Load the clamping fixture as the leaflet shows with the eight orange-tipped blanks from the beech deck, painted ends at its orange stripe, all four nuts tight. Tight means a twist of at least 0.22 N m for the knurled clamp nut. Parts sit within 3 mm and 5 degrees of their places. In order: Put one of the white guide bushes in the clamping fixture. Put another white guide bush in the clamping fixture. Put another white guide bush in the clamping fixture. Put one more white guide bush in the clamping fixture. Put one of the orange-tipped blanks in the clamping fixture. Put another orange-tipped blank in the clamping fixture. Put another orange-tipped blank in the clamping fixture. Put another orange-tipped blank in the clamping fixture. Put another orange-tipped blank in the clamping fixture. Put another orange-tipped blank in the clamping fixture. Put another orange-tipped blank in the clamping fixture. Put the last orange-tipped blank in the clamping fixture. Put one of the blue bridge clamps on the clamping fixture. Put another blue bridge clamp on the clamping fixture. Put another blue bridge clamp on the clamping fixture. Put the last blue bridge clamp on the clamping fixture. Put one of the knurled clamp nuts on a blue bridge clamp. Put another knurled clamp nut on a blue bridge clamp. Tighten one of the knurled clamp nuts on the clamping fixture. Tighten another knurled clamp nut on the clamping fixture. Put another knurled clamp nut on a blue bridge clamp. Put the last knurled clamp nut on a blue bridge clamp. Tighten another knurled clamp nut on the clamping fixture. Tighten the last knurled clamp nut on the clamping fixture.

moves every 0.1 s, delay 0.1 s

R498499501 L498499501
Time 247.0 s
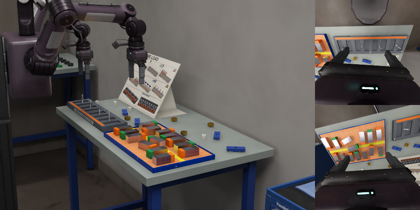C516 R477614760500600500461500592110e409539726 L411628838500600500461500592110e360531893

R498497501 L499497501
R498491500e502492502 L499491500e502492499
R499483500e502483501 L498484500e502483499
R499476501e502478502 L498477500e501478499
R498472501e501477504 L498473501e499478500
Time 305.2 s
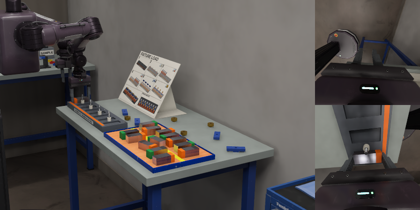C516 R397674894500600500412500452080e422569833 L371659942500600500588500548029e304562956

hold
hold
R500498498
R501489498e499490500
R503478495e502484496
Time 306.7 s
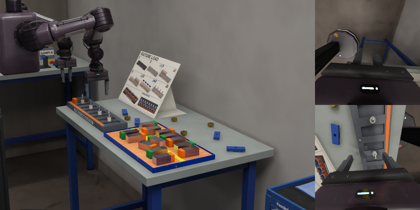C516 R427658856500600500411500455092e439555787 L371659941500600499587500548029e304562956

R537501451499503500500e499498456
R537500451499502499500e495496458
R536500453500502499500e494504458
R536501453500503500500e493512457
R537501451500503500500
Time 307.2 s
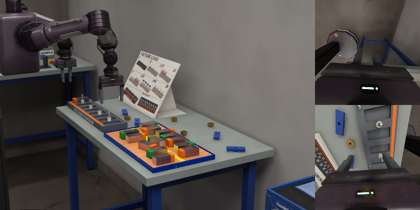C516 R448659830500600500409500460092e436557762 L371659941500600500588500548029e304562956

R536501451499503500500
R536500453e490509472
R537500453500502499500e490511475
R536501452500503499500
R536501453
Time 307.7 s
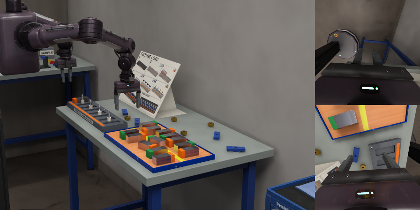C516 R469660803500600501407500464092e430562745 L371659941500600500588500548029e304562956

R536501453499502500500
R536502453
R533507457500501500500
R528511462500501499500
R519514474e505511506
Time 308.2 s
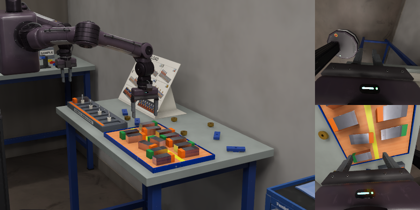C516 R488662778499600500406499467092e429565744 L371659941500600500588500548029e304562956

R510514487e505514506
R503509496
hold
R498499501
R498499500
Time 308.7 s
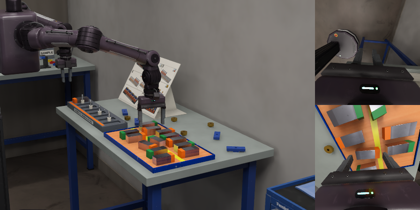C516 R493668773500600500406500467092e430568744 L371659941500600500588500548029e304561956

hold
hold
R499499501
hold
hold
R498499501
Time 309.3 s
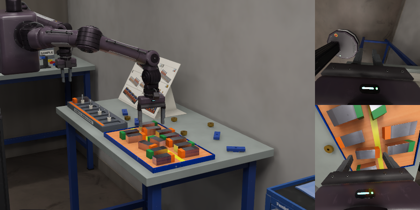C516 R493668773500600500406500467092e430568745 L371659941500600500588500548029e304561956

hold
hold
R499504499
R498509499
R498513500
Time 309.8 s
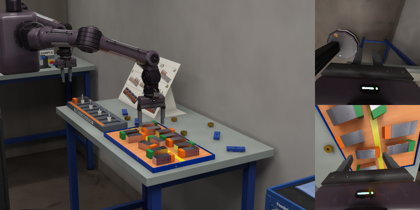C516 R493669773500600500406500467092e431569745 L371659941500600500588500548029e304561956

R499513500
R499510500
R499506500
hold
hold
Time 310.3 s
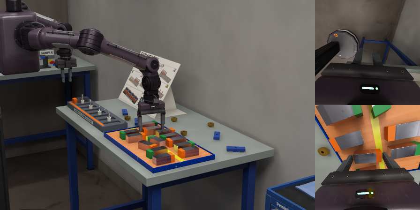C516 R493675773500600500406500467092e431571746 L371659941500600500588500548029e304561956

hold
R499499500500501500477
hold
R498499500500500500500
hold
hold
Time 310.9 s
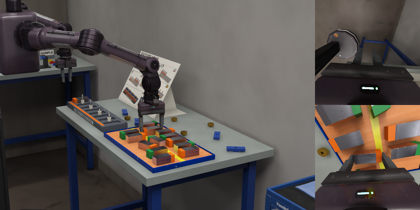C516 R493675774500600500405500468080e431571746 L371659941500600500588500548029e304561956

hold
R498493501
R497481503
R490470511
R479465523
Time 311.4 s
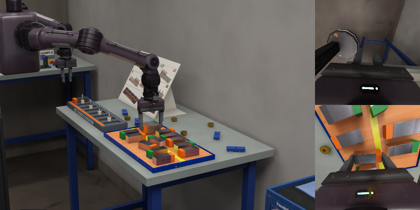C516 R491668776500600500405500468080e430569744 L372659941500600500588500548029e304561956

R469469535500499500500
R463480544500498500500e500491502
R460489548500498500500
R459494549500498501500
R459496549500497501500
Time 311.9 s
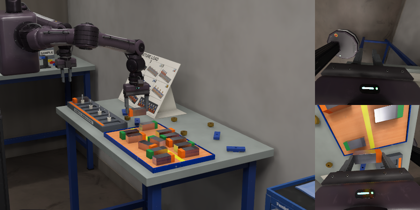C516 R472658799501600500406500465080e429565743 L371659941500600500588500548029e304562956

R459496549500497501500
R459496549501497500500e513495526
R458496549501497500500
R458495549500497500500
R458496549500497501500e514490545
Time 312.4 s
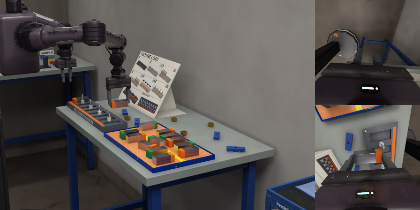C516 R449657826501600500408500460080e436563758 L371659941500600500588500548029e304562956

R460496549500497500500e511486550
R460495549501497500500e508492551
R459496548501497500500e505498552
R459496548501497500500e500491556
R459496547e495490557
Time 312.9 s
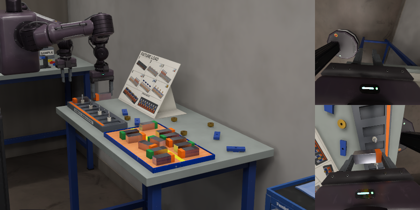C516 R427655854501600500411500455080e440558787 L371659941500600500588500548029e304561956

R460495547500498500500e491496557
R460497546500498501500e488502554
R462500544500498501500
R470503536501498500500
R480506523
